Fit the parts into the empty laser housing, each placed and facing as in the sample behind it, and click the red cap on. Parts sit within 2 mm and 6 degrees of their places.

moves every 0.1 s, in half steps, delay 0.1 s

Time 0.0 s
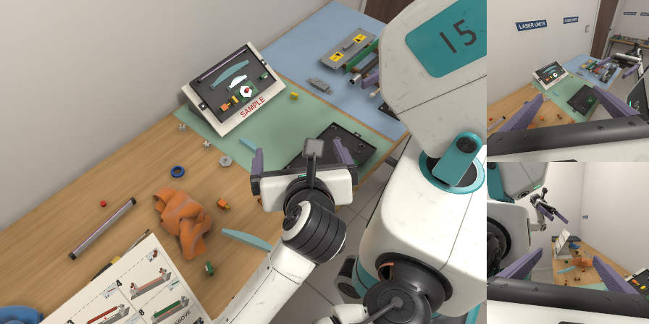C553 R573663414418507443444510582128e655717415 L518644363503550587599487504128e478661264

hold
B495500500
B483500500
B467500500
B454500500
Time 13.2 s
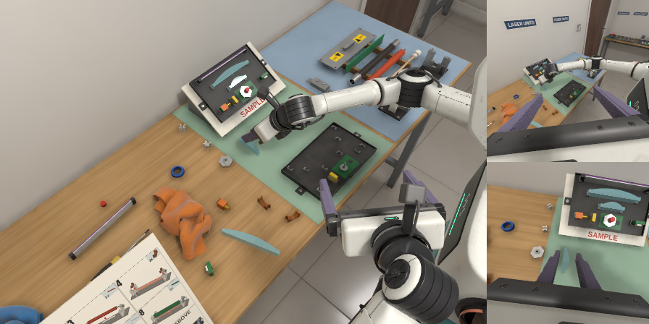C553 R495726442456580541568500574040e597675435 L546644345503550587599487504128e506661247

R499508502
R500504500
hold
hold
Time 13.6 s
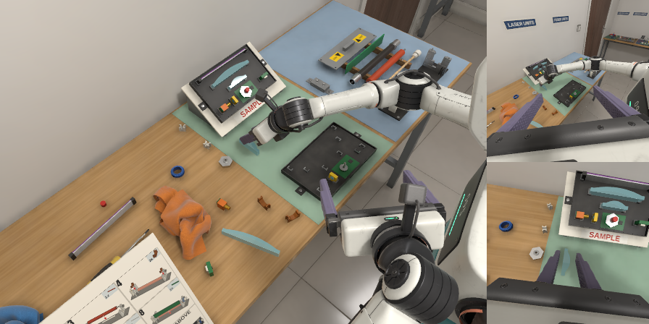C553 R494728442456580541568500574040e597675435 L546644345503550587599487504128e506661247

hold
R501514498
R501528498
R500536500
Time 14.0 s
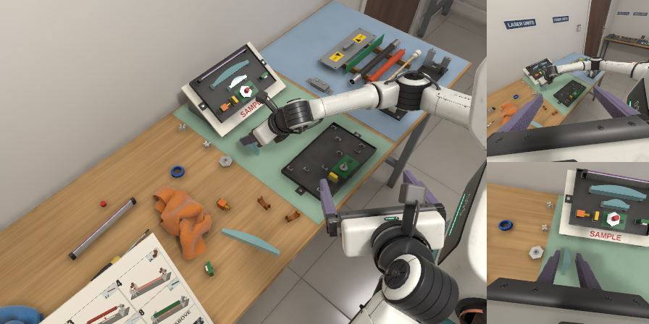C553 R495731442456580541568500574040e597677435 L546644345503550587599487504128e506661247

R500534500
R500526500
R500514500
hold
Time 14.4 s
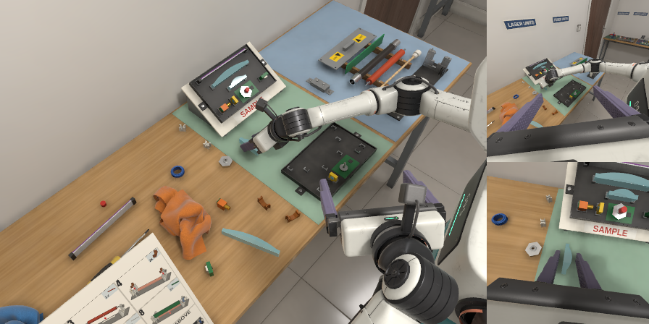C553 R495737442456580541568500574040e597679434 L546644345503550587599487504128e506661247

hold
R502500501500500500473
hold
hold
hold
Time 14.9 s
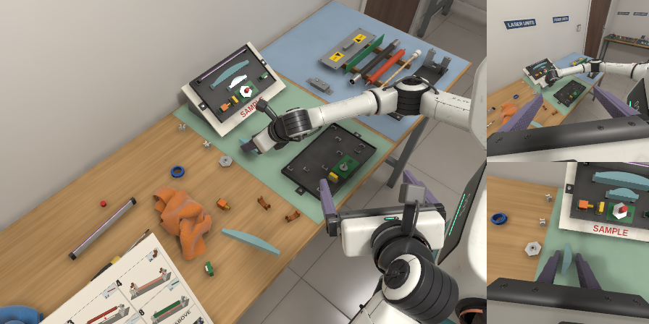C553 R495737442456580541568500574025e597679434 L546644345503550587599487504128e506661247

hold
hold
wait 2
R500478500
R503456500500498500500
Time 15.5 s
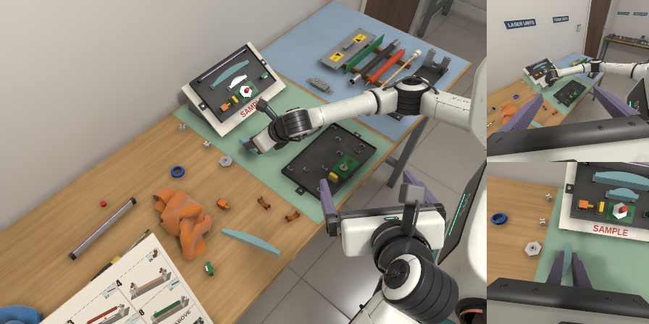C553 R495733442455580541567500574019e597679434 L546644345503550587599487504128e506661247

R515440494500488500500
R530438492500476500500e542468540
R539452491500468500500
R541478488498464499500
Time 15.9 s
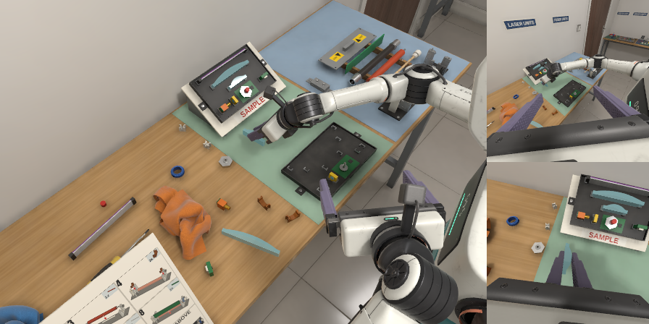C553 R500723440450579534555499583019e605673442 L546644345503550587599487504128e506661247

R543494486498464499500
R543498486498464499500
R544500487500464500500
R546500486500464500500
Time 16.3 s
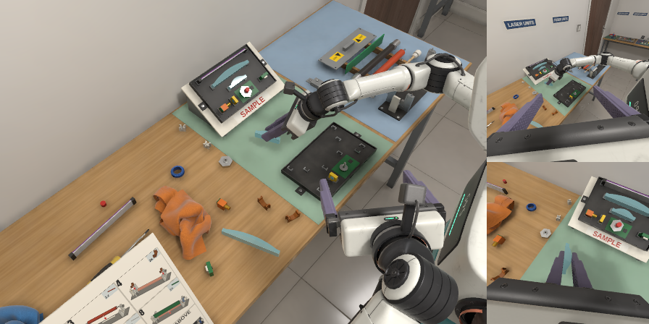C553 R510722437443580519531500595019e620672448 L546644345503550587599487504128e506661247

R546502486498464499500
R546500486498464499500
R546500486500464500500
R546500486500464500500
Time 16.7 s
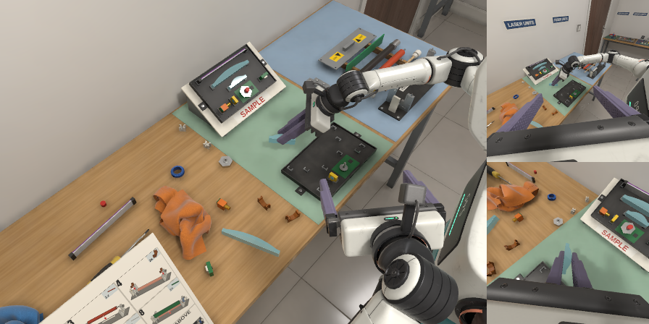C553 R521722434440580501500499600019e633670451 L546644345503550587599487504128e506661247

R546502486498464499500
R547502487498464499500
R547500487500464500500
R547500487500464500500
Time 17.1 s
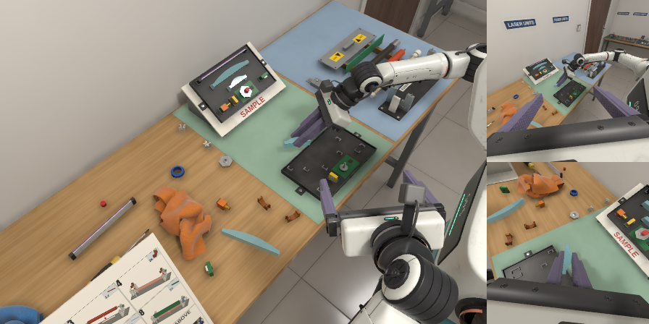C553 R532722431442580484474500596019e644668452 L546644345503550587599487504128e506661247

R547500487500464500500
R548500486500464500500
R550500487501464498500
R550502487501464498500
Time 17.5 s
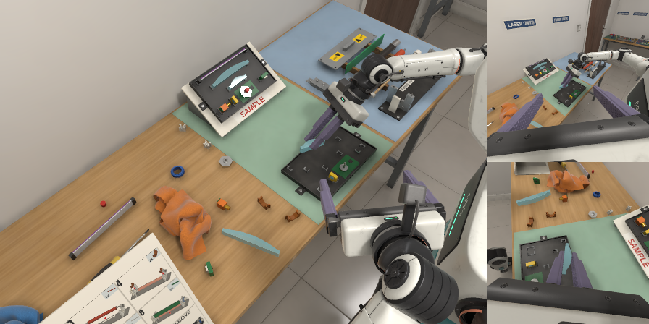C553 R541722429447580471452499588019e652667452 L546644345503550587599487504128e506661247

R550502487498462499500
R549506488498464499500
R542516491500468500500
R535526493500476500500
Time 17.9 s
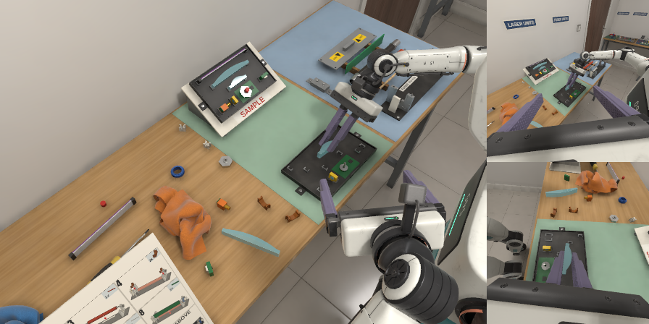C553 R552724426457580457429500571019e656667451 L546644345503550587599487504128e506661247

R519530495500486500500e503498500
R507526498
R500516500
R501510498
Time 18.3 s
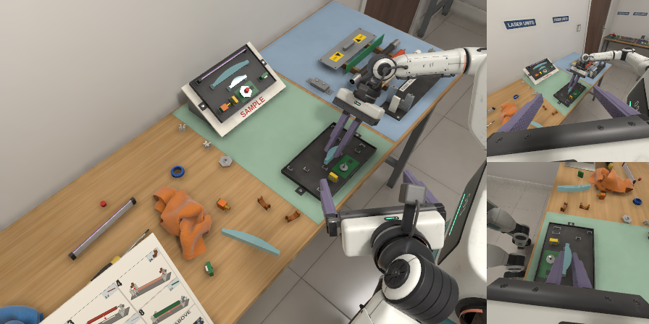C553 R554729425459580456426500568019e656667451 L546644345503550587599487504128e506661247

R500504500
R500502500
hold
hold
hold
